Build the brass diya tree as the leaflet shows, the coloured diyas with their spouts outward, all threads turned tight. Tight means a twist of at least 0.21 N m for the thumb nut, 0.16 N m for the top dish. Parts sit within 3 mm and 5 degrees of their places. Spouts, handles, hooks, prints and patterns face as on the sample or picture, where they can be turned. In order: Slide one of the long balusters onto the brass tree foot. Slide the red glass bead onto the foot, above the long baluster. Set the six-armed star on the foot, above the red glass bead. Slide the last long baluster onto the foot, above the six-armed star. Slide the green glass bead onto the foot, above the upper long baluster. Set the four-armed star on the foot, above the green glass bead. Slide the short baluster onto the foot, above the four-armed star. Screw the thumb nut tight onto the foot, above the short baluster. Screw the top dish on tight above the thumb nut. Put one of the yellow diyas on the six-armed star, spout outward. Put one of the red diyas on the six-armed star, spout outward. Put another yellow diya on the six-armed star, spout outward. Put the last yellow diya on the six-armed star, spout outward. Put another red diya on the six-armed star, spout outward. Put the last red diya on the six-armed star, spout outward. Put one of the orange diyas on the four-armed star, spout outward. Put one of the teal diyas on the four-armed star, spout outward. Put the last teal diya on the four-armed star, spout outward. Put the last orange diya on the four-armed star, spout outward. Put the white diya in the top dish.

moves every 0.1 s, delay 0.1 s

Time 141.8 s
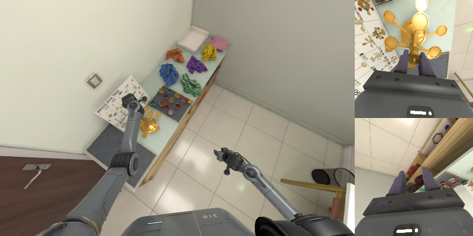C568 R572713271496594534401499490046e619624184 L431704336500600500536500407029e443636249 E494569

L501500499500552500500
L501500499500553500500
L501500499500553500500
L501500499500552500500
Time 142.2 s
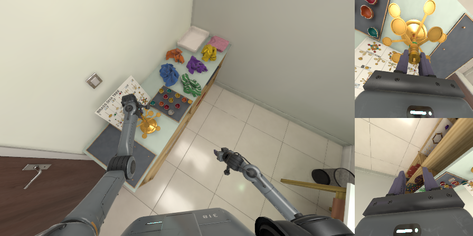C568 R572713271496594534401499490046e619624184 L431704336500600500467500405029e441637247 E494569

L501500499500553500500
L501500498500553500500
L501500498500552500500
L500500498500552500500
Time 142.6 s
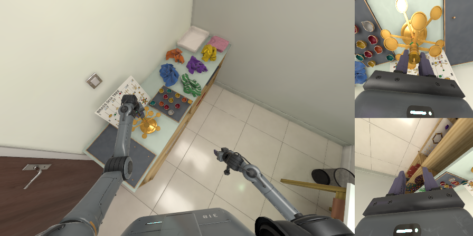C568 R572713272496594534401499490046e619624184 L431704336500600500406500467029e437638246 E494569

L500500498500553500500e489495506
L500500498499553500500
L500500498499553500500
L500500498500553500500
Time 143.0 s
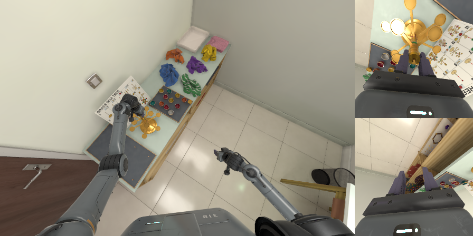C568 R572713272496594534401499490046e619624184 L432704336500600500411500546029e432635249 E494569

L499500498500552500500
L499500498500552500500
L499500498500553500500
L499500499500553501500
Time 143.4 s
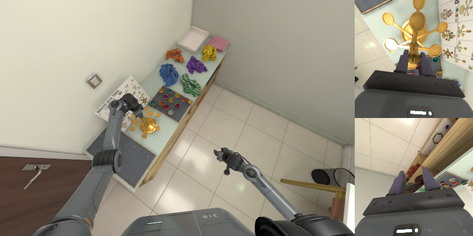C568 R572713272496594534401499490046e619624184 L432704336501600500462500592029e428632253 E494569

L499500499500552501500
L499500499500552500500
L499500499500553500500
L499500499500552500500
